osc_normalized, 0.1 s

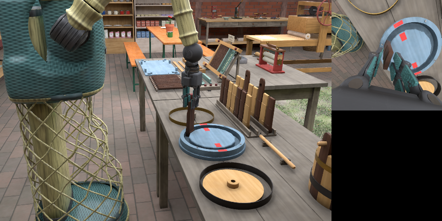R 591 -285 180, 0 0 -100, 76 -65 0, 30. Base. Camera 329 -1619 666, 10 93 -36, 99 -11 1

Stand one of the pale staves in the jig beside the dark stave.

[0.000, 0.000, 0.000, 0.000, 0.000, 0.000, 0.47, 0.000, 0.000, 0.000]
